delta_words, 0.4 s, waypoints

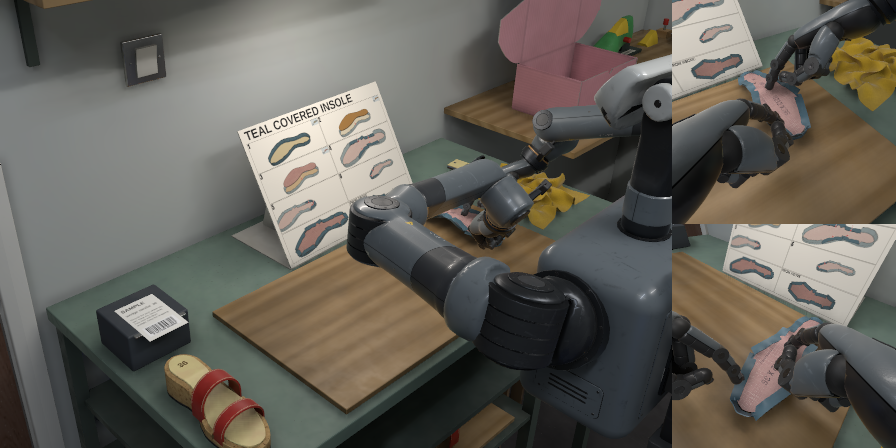R 355 831 1478, -14 88 -46, -89 9 44, 0, tips 35 77 94, 30 112 120, 6 40 64, -13 38 59. L 356 838 1364, 44 88 19, 55 -10 -83, 0, tips 35 -78 94, 30 -110 120, 6 -40 65, -13 -38 59. Base. Camera 887, 1 50 87, 100 -1 0

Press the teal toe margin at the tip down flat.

R right 3 down 7 near 1 tipnear 1 tipright 2t500500500i499491503m500500500r500500500 L right 39 down 11 near 8 tipaway 0t500500500i500500501m500501500r500500500 B500500500
